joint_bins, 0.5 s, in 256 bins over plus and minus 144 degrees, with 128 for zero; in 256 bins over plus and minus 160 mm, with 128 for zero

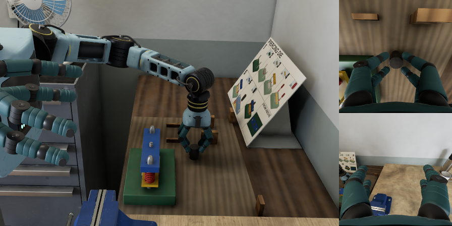R joints 16 63 71 143 -81 104 -60, 305 -345 500, 94 16 -29, 16 -99 -4, 112, tips 19 -66 131, 19 66 131, -19 66 131, -19 -66 131. L joints 68 46 -75 87 -105 88 40, 522 240 61, 0 0 -100, 100 1 0, 25, tips 19 21 131, 19 -21 131, -19 -21 131, -19 21 131. Torso joints 705. Base. Camera 418 -717 704, 2 87 -48, 100 0 3

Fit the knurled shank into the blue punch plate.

128 128 128 128 128 128 128 255 128 128 128 128 128 128 128 128 128 128 128 128 127 128 128 127 127 127 128 21 128 119 128 128 134 128 128 135 128 128 122 128 128 128 128 128
